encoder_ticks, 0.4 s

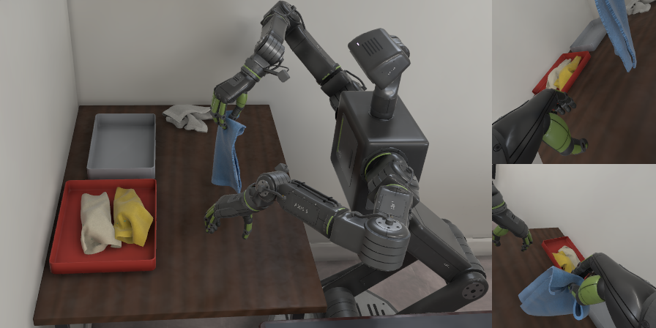R joints 134 35 -98 113 -86 67 -122, 423 -32 1076, 11 4 -99, 89 43 12, 0, tips 15 46 121, 21 59 125, 4 58 125, -13 53 122, -27 55 109. L joints 123 67 -118 125 86 -49 30, 429 201 904, 1 -6 -100, -85 52 -4, 64, tips 15 -7 124, 21 -86 125, 4 -86 125, -13 -87 121, -28 -89 109. Torso joints 286. Base. Camera 585 1416 1935, -12 -82 -56, -99 11 6
3570,2441,936,3337,1065,2807,660,0,15,46,121,21,59,125,4,58,125,-13,53,122,-27,55,109,3453,2806,700,3466,3028,1493,2389,64,15,-7,124,21,-86,125,4,-86,125,-13,-87,121,-28,-89,109,286,0,0,2048

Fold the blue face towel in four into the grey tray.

3576,2439,939,3341,1067,2811,667,0,19,71,108,20,41,118,4,48,121,-13,53,122,-27,55,109,3457,2816,701,3474,3028,1489,2387,64,15,-7,124,21,-86,125,4,-86,125,-13,-87,121,-27,-88,110,286,87,-42,2049
